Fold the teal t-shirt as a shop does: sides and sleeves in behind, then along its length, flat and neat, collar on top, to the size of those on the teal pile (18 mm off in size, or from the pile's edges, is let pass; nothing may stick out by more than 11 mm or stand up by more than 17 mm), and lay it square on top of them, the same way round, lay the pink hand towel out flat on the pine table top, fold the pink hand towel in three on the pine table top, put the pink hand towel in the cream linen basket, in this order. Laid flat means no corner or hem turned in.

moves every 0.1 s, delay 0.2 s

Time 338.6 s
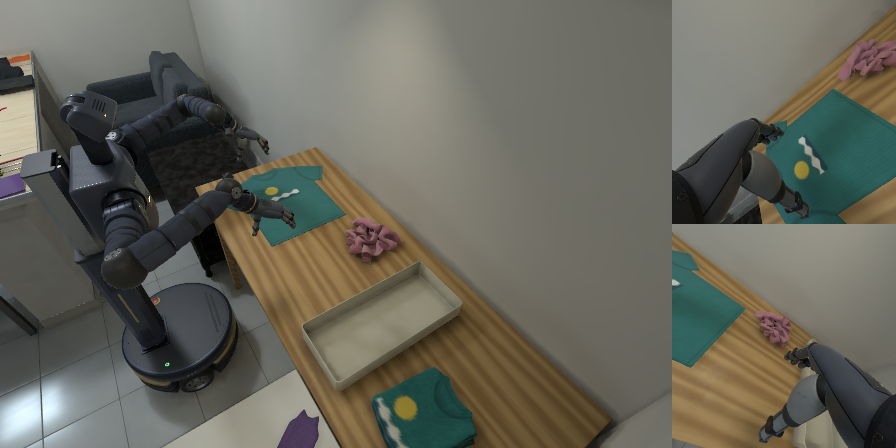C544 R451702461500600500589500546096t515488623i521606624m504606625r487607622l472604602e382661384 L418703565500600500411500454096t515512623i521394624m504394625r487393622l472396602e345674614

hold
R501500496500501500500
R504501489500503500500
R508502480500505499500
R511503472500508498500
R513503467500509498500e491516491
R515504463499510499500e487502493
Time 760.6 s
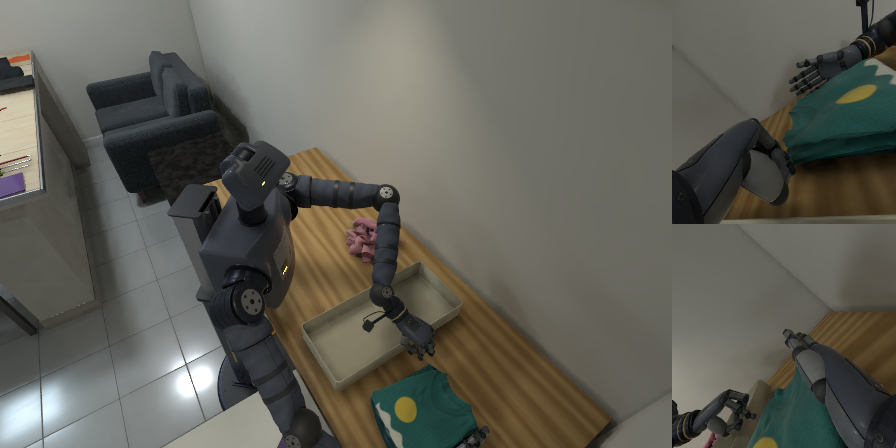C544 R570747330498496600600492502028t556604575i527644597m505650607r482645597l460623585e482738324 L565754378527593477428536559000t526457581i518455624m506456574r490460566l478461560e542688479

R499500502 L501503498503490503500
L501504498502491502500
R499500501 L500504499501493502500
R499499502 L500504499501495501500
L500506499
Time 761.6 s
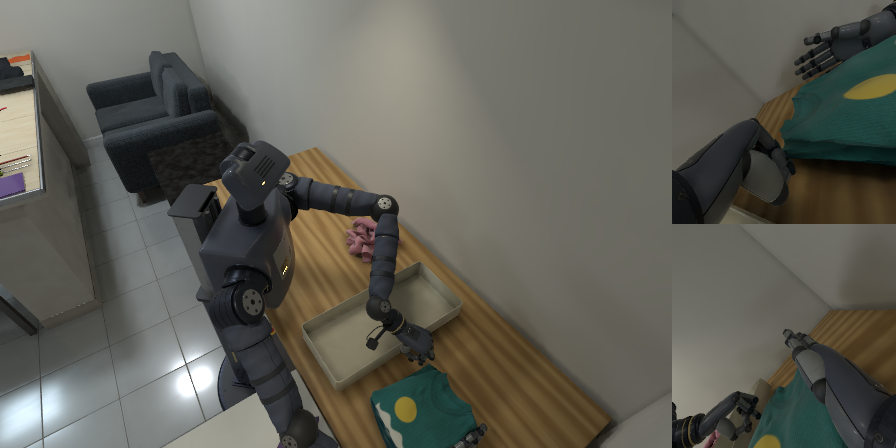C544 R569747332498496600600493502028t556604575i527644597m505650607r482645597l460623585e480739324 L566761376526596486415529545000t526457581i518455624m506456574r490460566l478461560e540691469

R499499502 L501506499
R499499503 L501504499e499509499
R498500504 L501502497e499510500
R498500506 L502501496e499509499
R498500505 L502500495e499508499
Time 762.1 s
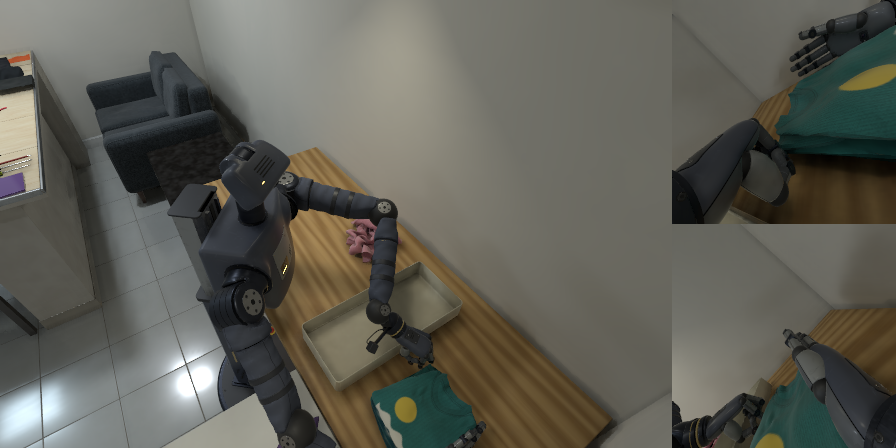C544 R569746333498496600600492502028t556604575i527644597m505650607r482645597l460623585e479740324 L566764376526596487415529545000t526457581i518455623m506456574r490460566l478461560e540694469

R498499503 L502500494e498510497
R498500502 L502499495i497496501e498510498
R499501502 L501500497e499507501
Li497495501e500503501
hold
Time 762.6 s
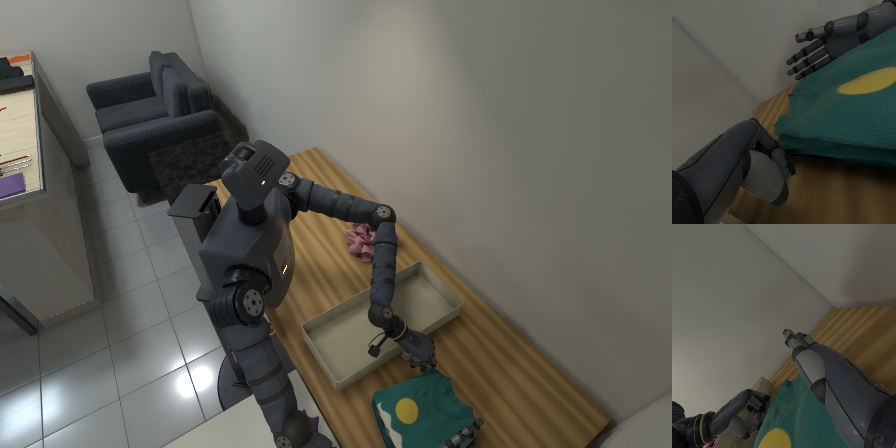C544 R568747335498496600600492502028t556604575i527644597m505650607r482645597l460623585e476742324 L567764373526596486415529545000t526457581i518454624m506456574r490460566l478461560e539700468

R500499500 Li497495501
Li497494501
L499500501
L498500505t499499499i497494502
L496499509t498499499i498495501
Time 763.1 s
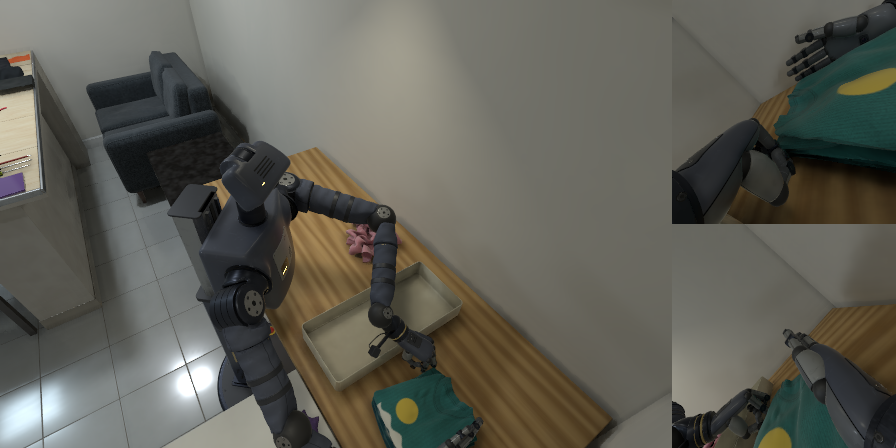C544 R568747336498496600600492502028t556604575i527644597m505650607r482645597l460623585e476743324 L567764373526596486416529545000t526457581i517453624m506456574r490460566l478461560e539700468

L497494508i499499500
L498488506t497499500i499501500
L499479503t499500500i499499500
L499472502t499500500i499499500
L499475502499503499500t498500500
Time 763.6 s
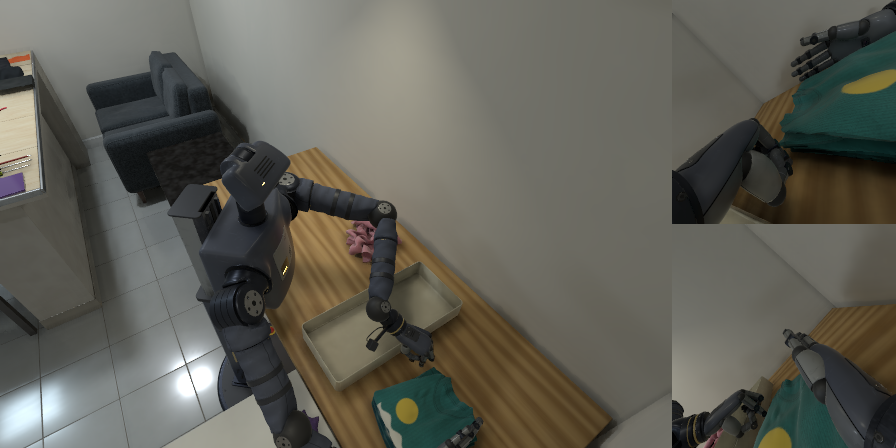C544 R568747336498496600600493502028t556604575i527644597m505650607r482645597l460623585e476743324 L566760376526596486416530545000t523456580i517452624m506456574r490460566l478461560e540699472

L499482501497507498500i500501500e503488512
L499486501496509497500
L499487501495510496500
L499488501495511495500
L499489500495511495500
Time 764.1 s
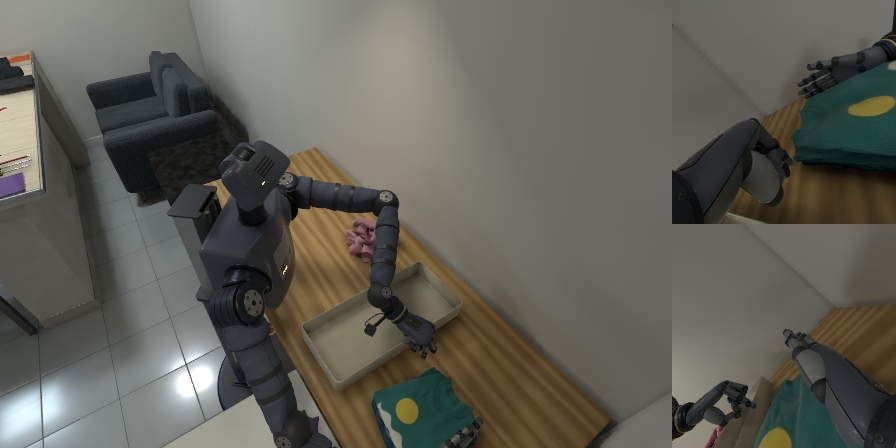C544 R568747336498496600600492502028t556604575i527644597m505650607r482645597l460623585e476742324 L565748377528594479422535552000t521456580i517452625m506456574r490460566l478461560e541692477

L498490500495511496500
L498491500495511496500
L498492500495511496500e500502515
L498493499495511496500e500501515
L497494499495511495500e499505513
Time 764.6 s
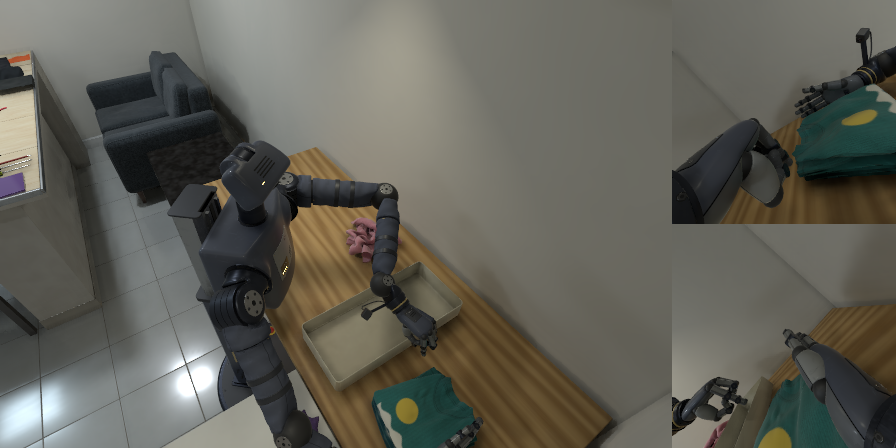C544 R568747336498496600600492502028t556604575i527644597m505650607r482645597l460623585e476742324 L564742376530588464438547563000t521456580i517453624m506456574r490460566l478461560e542692487

L497494499494511495500e499506513
L498495498494511496500e499508511
L498497497495510496500e498513510
L498497497496509496500
L498498498496509497500
